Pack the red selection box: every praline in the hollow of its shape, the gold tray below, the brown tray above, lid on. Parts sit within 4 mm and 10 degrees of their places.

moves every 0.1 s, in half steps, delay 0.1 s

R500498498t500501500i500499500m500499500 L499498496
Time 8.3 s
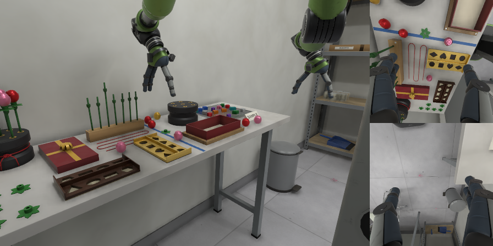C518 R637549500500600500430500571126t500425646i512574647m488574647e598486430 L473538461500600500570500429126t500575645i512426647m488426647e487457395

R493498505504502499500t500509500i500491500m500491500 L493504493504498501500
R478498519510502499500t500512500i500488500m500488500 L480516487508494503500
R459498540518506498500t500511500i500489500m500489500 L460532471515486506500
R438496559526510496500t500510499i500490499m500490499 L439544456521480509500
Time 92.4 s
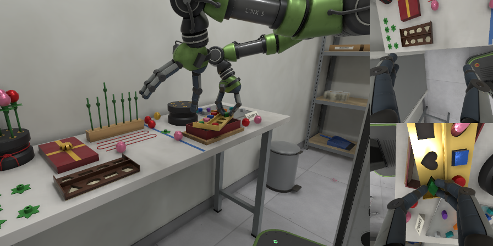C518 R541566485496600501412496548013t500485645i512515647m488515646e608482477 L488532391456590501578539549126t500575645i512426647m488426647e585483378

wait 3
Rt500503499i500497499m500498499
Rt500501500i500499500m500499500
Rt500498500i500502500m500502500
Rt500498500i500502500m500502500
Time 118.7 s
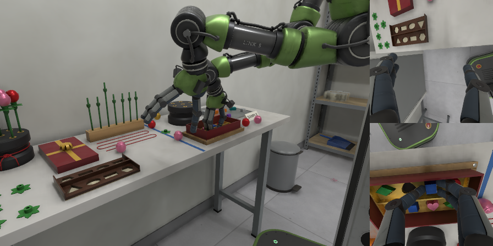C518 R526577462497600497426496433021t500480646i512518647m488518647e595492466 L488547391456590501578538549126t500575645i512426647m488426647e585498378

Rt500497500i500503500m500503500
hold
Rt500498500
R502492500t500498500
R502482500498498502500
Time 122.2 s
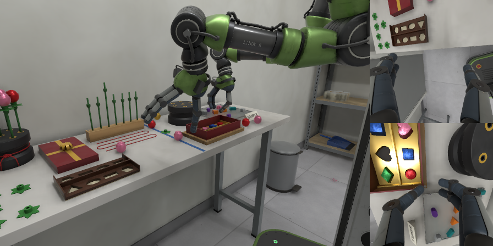C518 R533565501477597507434479572028t500477645i512522646m488522647e614498478 L488547392456590501578539549126t500575645i512426647m488426647e585498378

R510498575481574476500
R511498577480574474500
R513498577483574478500
R512500575488576484500
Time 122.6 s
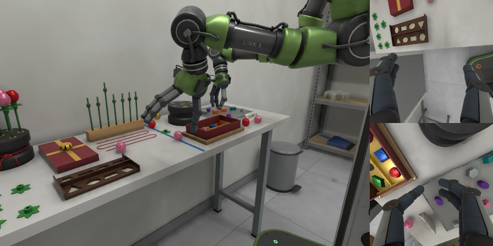C518 R535565514492600502472496596028t500477645i512522646m488522647e608496485 L488547392456590501578539549126t500575645i512426647m488426647e585498378

R514500575494578489500
R514498573497580492500
R516498572501580496500
R514498571502582498500
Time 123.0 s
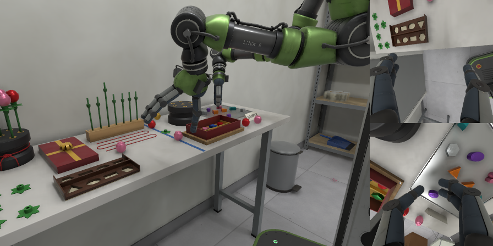C518 R537565527500600498518502598028t500477645i512522646m488522647e606494491 L488547392456590501578539549126t500575645i512426647m488426647e585498378

R514498571504582497500
R514498573504582497500
R514498573504580497500
R514500573504580497500
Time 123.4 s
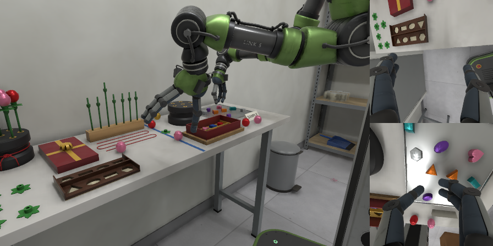C518 R540565539501600498562501578028t500477645i512522646m488522647e609495493 L488547392456590501578539549126t500575645i512426647m488426647e585498378

R512498571504580497500
R512498571504582497500
R512498571504582497500
R514502571504580497500
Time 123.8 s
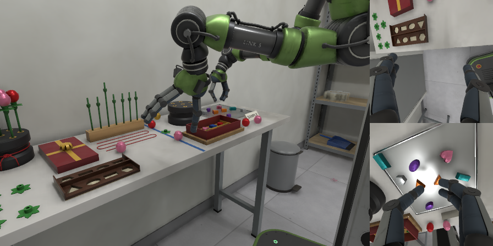C518 R542565552503600498591498540028t500477645i512522646m488522647e611495494 L488547392456590501578539549126t500575645i512426647m488426647e585498378

R513514567504574497500
R512530557504564497500
R507538537504544499500
R505538520504524499500
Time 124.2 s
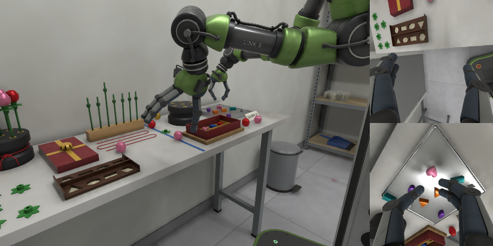C518 R544567564504600498600496496028t500477645i512522646m488522647e611494496 L488547392455590501578539549126t500575645i512426647m488426647e585498378

R503524506504510499500
hold
hold
hold
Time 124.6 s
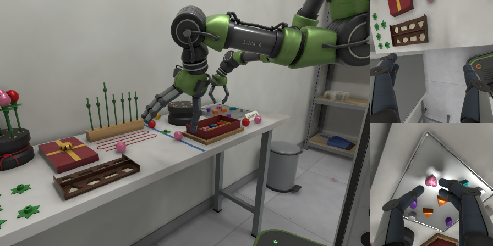C518 R545572567504600499599496485028t500477645i512522646m488522647e610494497 L488547392456590501578539549126t500575645i512426647m488426647e585498378

hold
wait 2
R500510500
R502522500
R502528500
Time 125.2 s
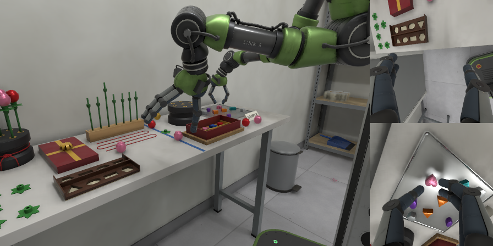C518 R545573567504600500599496485028t500477645i512522646m488522647e610494498 L488547392456590501578539549126t500575645i512426647m488426647e585498378

R502528500498500502500
R502522500
R502516500
R500508498
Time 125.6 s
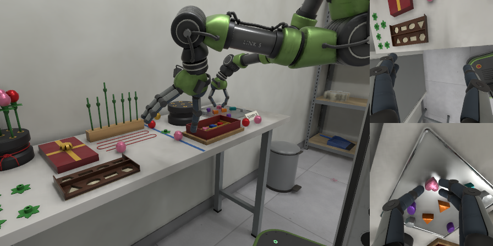C518 R545578567503600499599496485028t500477645i512522646m488522647e609493499 L488547392456590501578539549126t500575645i512426647m488426647e585498378

hold
R500500498
hold
hold
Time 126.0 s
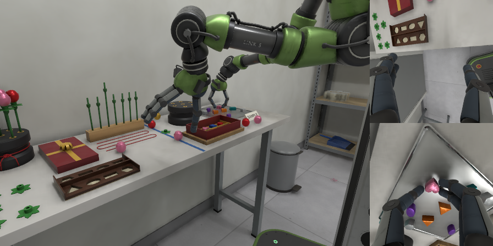C518 R545579567503600499599496485028t500477645i512522646m488522647e609493499 L488547392455590501578539549126t500575645i512426647m488426647e585498378

Rt500505500i500496500m500494500
hold
Rt500505500i500496500
Rt500501500i500501500m500498499
Rt500504498i500498499m500496498
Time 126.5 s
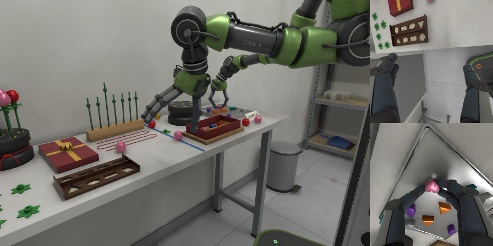C518 R545579567503600499599496485023t500479646i512520647m488519648e609493499 L488547392456590501578539549126t500575645i512426647m488426647e585498378

Rt500506498i500496499m500494498
R502490500t500506498i500496499
R502474500
R501452496500494500500
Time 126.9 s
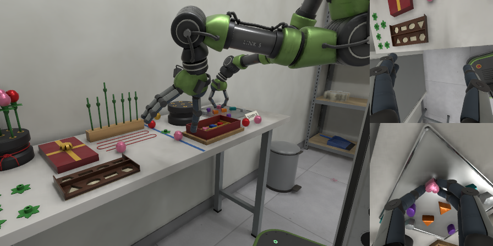C518 R545578567503600499599496485022t500480645i512519646m488519647e609493499 L488547392456590501578539549126t500575645i512426647m488426647e585498378

R500432488500486500500
R498430472500468500500
R498444456498448500500
R496466444496430501500
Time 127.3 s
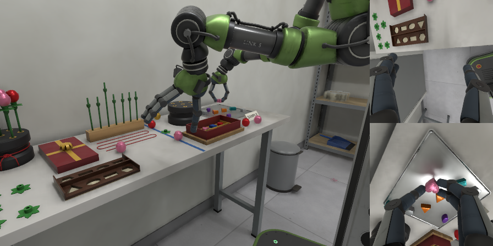C518 R544568564503600500600497497021t500480645i512519646m488518647e611494497 L488547392455590501578539549126t500575645i512426647m488426647e585498378

R497486438496422501500
R495494438496420503500
R495498436496420503500
R495498436496420503500
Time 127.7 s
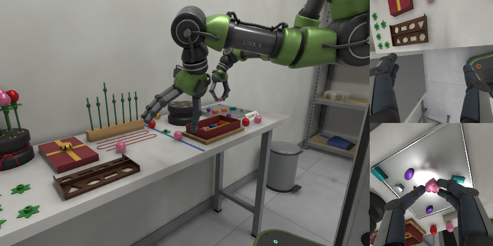C518 R543565553503600500588498547021t500480645i512519646m488518647e611495495 L488547392456590501578539549126t500575645i512426647m488426647e585498378

R495498436496420503500
R495498438496420503500
R495498438496420503500
R495500438496420501500
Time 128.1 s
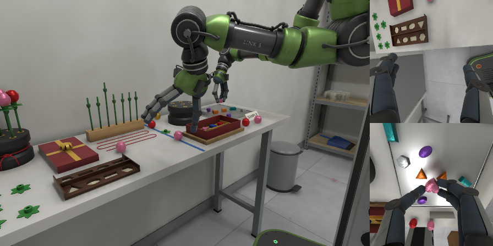C518 R542565543502600499562499579021t500480645i512519646m488518647e610495494 L488547392455590501578539549126t500575645i512426647m488426647e585498378

R495500436496420501500
R495498436498420502500
R497498436501420504500
R497498434505422509500
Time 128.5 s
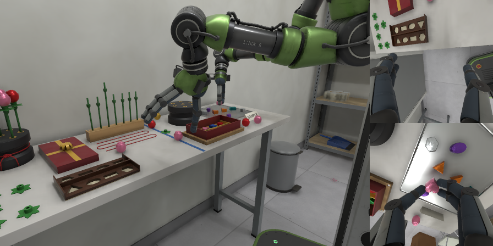C518 R541565531501600499512501599021t500480645i512519646m488518647e606494492 L488547392456590501578539549126t500575645i512426647m488426647e585498378

R499500432514426516500
R498500430519428522500
R499498432521428523500
R499498436521428521500
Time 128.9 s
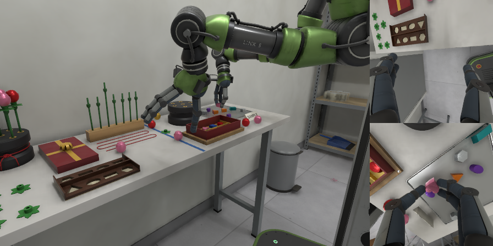C518 R540565521491599506474491596021t500480645i512519646m488518647e610496487 L488547392456590501578539549126t500575645i512426647m488426647e585498378

R497498438521426519500
R498500442520424515500
R498500442520422511500
R498500444517422508500
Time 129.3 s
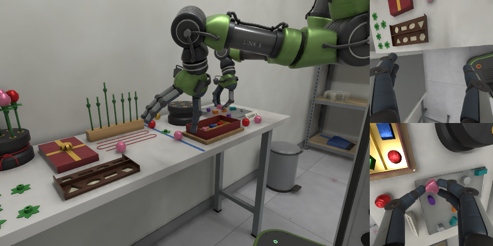C518 R539565510476596511437476573021t500480645i512519646m488518647e617498479 L488547392456590501578539549126t500575645i512426647m488426647e585498378

R498498444517422504500
R497498446516422502500
R497500448514422500500
R497500448514422496500
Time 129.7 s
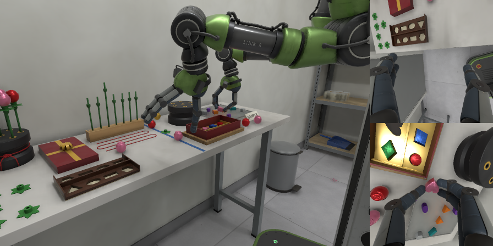C518 R538565500469595507410468529021t500480645i512519646m488518647e621499475 L488547392456590501578539549126t500575645i512426647m488426647e585498378

R497498446513422494500
R496498444513422492500
R496498444512422488500
R494498444512422486500
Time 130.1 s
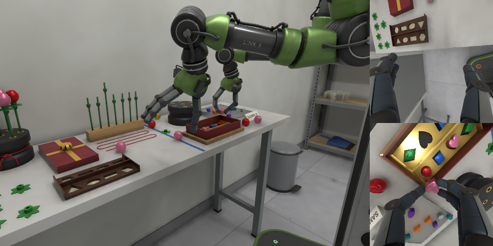C518 R537565492470596501405471488021t500480645i512519646m488518647e621499474 L488547392456590501578539549126t500575645i512426647m488426647e585498378

R494498442512422484500
R494500440509422481500
R495500436509424479500
R493510438509430477500
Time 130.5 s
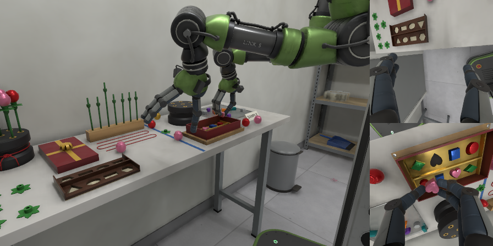C518 R535565481481598496419482444021t500480645i512519646m488518647e618499473 L488547391456590501578539549126t500575645i512426647m488426647e585498378

R494528442509438475500
R496542456505454479500
R498544474502472488500
R500534488
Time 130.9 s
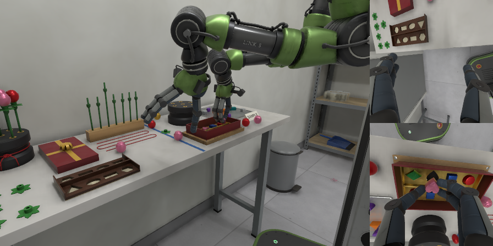C518 R534570472497600496442495419021t500480645i512519646m488518647e611497470 L488547391456590501578539549126t500575645i512426647m488426647e585498378

R501518496
hold
hold
hold
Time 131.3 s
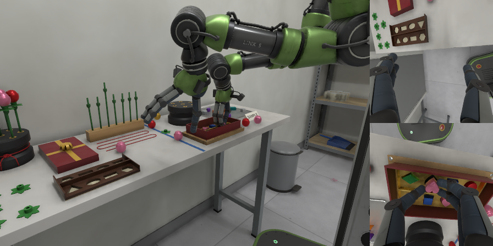C518 R534574471498600496444496417021t500480645i512519646m488518647e609497470 L488547391456590501578539549126t500575645i512426647m488426647e585498378

hold
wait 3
R502510502502498500500
R502520502502496498500
R502522500
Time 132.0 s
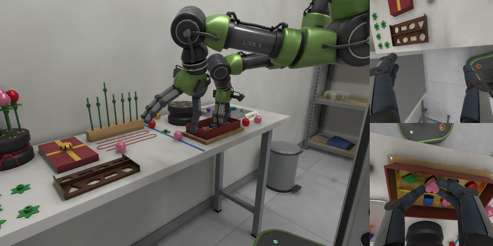C518 R534575471498600497444496417021t500480645i512519646m488518647e609497470 L488547391456590501578539549126t500575645i512426647m488426647e585498378

R502518500
hold
hold
hold
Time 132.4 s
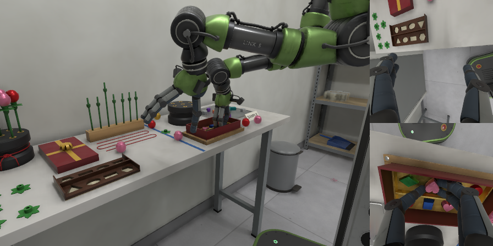C518 R534577471499600497445497416021t500480645i512519646m488518647e608497469 L488547391456590501578539549126t500575645i512426647m488426647e585498378

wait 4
Rt500503499i500498499m500497499
Rt500501500i500499500m500499500
Rt500498500i500502500m500502500
Rt500497500i500503500m500503500
Rt500496500i500504500m500503500
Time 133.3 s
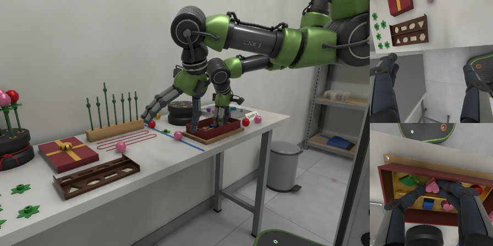C518 R534577471499600497445497416024t500479645i512520646m488520647e608497469 L488547391456590501578539549126t500575645i512426647m488426647e585498378

hold
Rt500497500i500501500m500502500
hold
R502494500
R502484500
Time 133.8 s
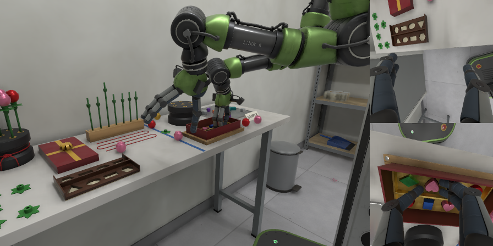C518 R534577471499600497445497416030t500476645i512523646m488523647e608497469 L488547391456590501578539549126t500575645i512426647m488426647e585498378

R502470500m500501500
R502458500
R502458500
R502464502m500500499
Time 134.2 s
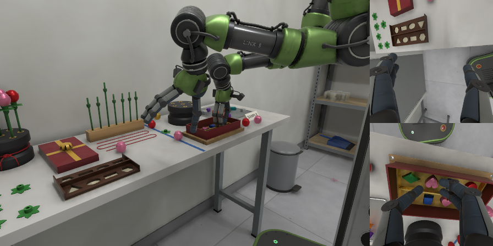C518 R534571471499600497445497416031t500475645i512523646m488524647e609497470 L488547391456590501578539549126t500575645i512426647m488426647e585498378

R502476502
hold
hold
hold
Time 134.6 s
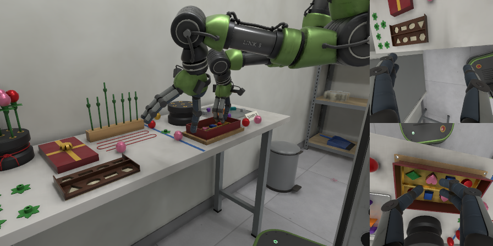C518 R534569471499600497445497416031t500475645i512523646m488524646e610497470 L488547391456590501578539549126t500575645i512426647m488426647e585498378

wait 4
R504490514t500504500i500496500m500496500 L487504496500488500500t500491500i500509500m500509500
R507480533 L468512490500474500500t500488500i500512500m500512500
R513478565500502500500t500504500i500496500m500496500 L443520482500454498500t500489500i500511500m500511500
R517484593t500504500i500496500m500496500 L424528476502438498500t500489499i500511499m500511499
R522492616t500502500i500499500m500499500 L414530474503426495500t500489500i500511500m500511500
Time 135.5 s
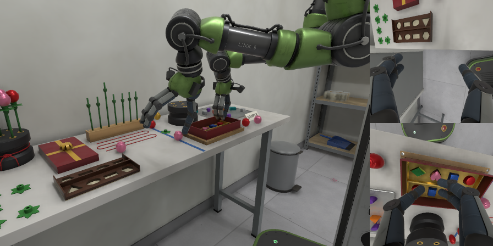C518 R535566476499600497445497416024t500479645i512520646m488520646e611497471 L483549390456590495572538558110t500564646i512437647m488437647e581499378

R522494628500502502500t500505499i500496499m500496499 L412532474507420495500t500489500i500511500m500511500
R524496632t500501500i500499500m500499500 L416530477509418493500t500488500i500512500m500512500
R524498632502502502500t500503499i500497499m500497499 L419528481511418492500t500488500i500512500m500512500
R524500632502502500500t500500501i500500501m500501500 L423524486513418492500t500489500i500512500m500512500
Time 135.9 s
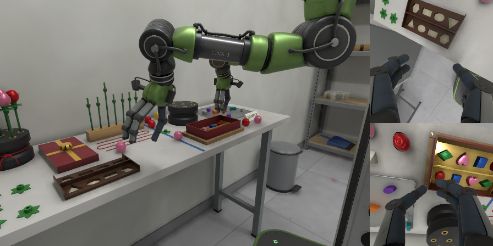C518 R539565497498600496444496417017t500483645i512517646m488517646e615498474 L468555385466592480540534585084t500551646i512450647m488450647e567499379

R524500632502502500500t500503499i500498499m500498499 L426524492517418492500t500488500i500512500m500512500
R525498634t500499500i500501500m500501500 L427522498519420491500t500488500i500512500m500512500
R524498632502502502500t500499500m500500501 L428522502521420491500t500488500i500512500m500512500
R524502630t500498501i500501501 L430520508523422491500t500488500i500512500m500512500
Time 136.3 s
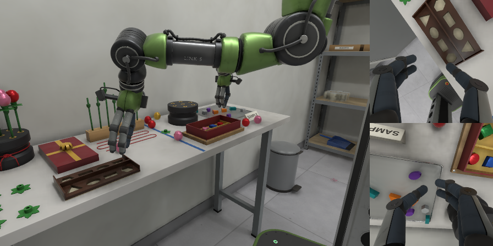C518 R543565520498600496443496418015t500484644i512516646m488516645e615498478 L455560384483595475495525597055t500537646i512464647m488464647e551497379

R522506626502504500500 L433522511525422490500t500488500i500512500m500512500
R520516614 L435524515525428490500t500487500i500512500m500512500
R517526597 L441528514525434490500t500496500i500502500m500502500
R515534565 L459532510519452493500t500492497i500506498m500506498
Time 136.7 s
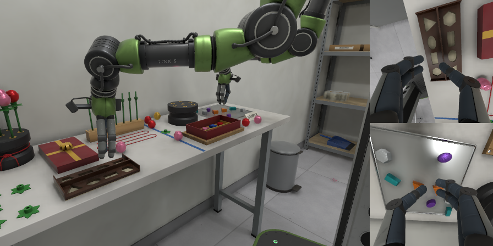C518 R547566542498600496442496419018t500482645i512517647m488517647e610497484 L443564386499599484453513587027t500522646i512478647m488478647e537493379

R509532535 L478532505512470496500t500496500i500504500m500504500
R506522513 L494522503506486499500t500496500i500505500m500505500
L500510500i500503501m500503501
R502502500500500502500 Lt500494497i500505498m500505498
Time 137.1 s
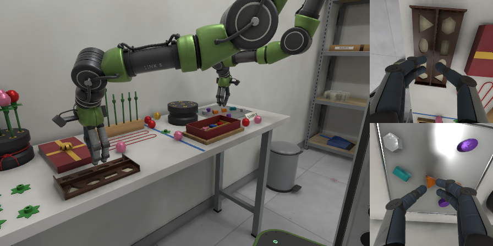C518 R548572550498600496442496419017t500482645i512517647m488517647e608495488 L437570388506600494435509575016t500516645i512483646m488483646e529489378

R502498500 Lt500486494i500511496m500511496
Lt500498499i500502499m500502499
Lt500497499i500503499m500503499
Lt500508504i500495503m500495503
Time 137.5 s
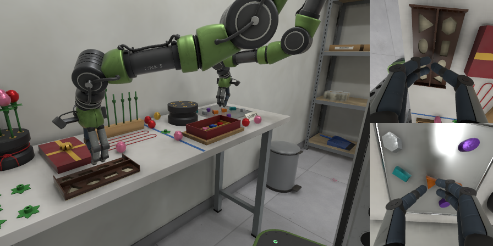C518 R549572550498600497442496419017t500482645i512517647m488517647e608495488 L437570387505600494434508575000t500507642i512491644m488491644e529489378

Li500496502m500496502
hold
hold
R502500500 L502512500
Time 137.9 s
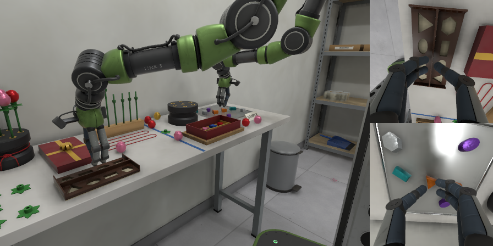C518 R549572550498600497442496419017t500482645i512517647m488517647e608495488 L437570388505600494434508575010t500514645i512487646m488487646e529489378

L502524500
L502534500498500502500
L504534499
L504530499
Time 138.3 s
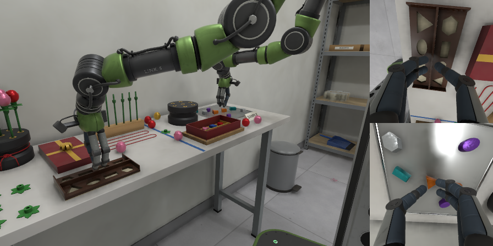C518 R549572550498600497442496419017t500482645i512517647m488517647e608495488 L437574387505600494434508575011t500515645i512486646m488486646e527489378

L504522499500500500500
hold
L502504500
Lt500501500
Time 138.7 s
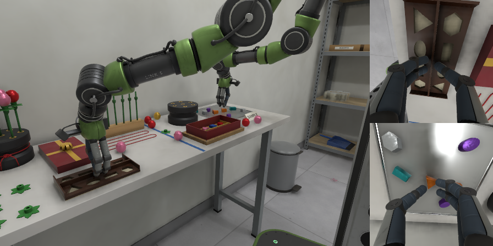C518 R549572550498600497442496419017t500482645i512517647m488517647e608495488 L437578387505600494434508575011t500515645i512486646m488486646e526488378

hold
hold
Lt500496500i500505500m500505500
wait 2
Lt500496501i500505500m500505500
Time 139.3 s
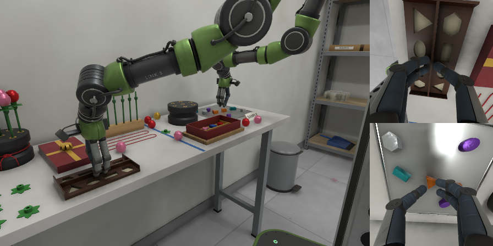C518 R549572550498600497442496419017t500482645i512517647m488517647e608495488 L437578387505600494434508575004t500511645i512490647m488490647e526488378

Li500505500m500505500
Lt500498501i500501500m500501500
Lt500496497i500505497m500504497
Lt500490494i500509495m500509495
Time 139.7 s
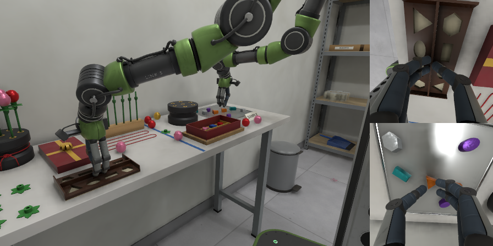C518 R549572550498600497442496419017t500482645i512517647m488517647e608495488 L437578387505600494434508575001t500509646i512491647m488491647e526488378

Lt500486492i500513494m500513494
Li500511495m500512495
L502488502i500511495
L502472502m500511495
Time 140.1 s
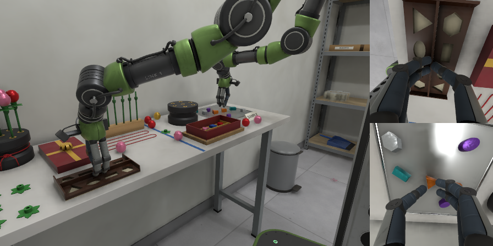C518 R548572550498600497442496419017t500482645i512517647m488517647e608495488 L437578387505600494434508575000t500508644i512492646m488492646e526488378

L507448505
L514424512
L534416530500504500500
L558420555500508500500
